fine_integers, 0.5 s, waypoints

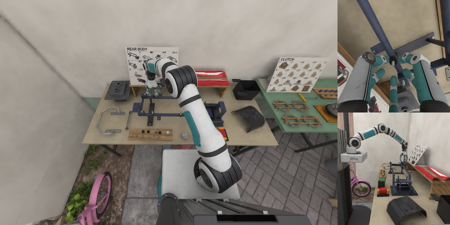R 668 314 205, -1 0 -100, -17 99 0, 46, tips 0 -31 146, 29 -9 147, 18 25 147, -18 25 146, -29 -10 147. Base. Head 0 57. Camera 13 189 906, 54 0 -84, 0 -100 0
66781,31389,20466,2712,-31237,21,4617,0,-3109,14645,2907,-934,14690,1834,2497,14677,-1849,2512,14650,-2937,-996,14703,0,0,0,13,9957

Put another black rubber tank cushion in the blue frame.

48298,37549,23050,5255,-30915,44,4385,0,-3009,14645,2866,-911,14690,1789,2465,14678,-1833,2448,14649,-2837,-896,14703,-6,9,3,8,9959
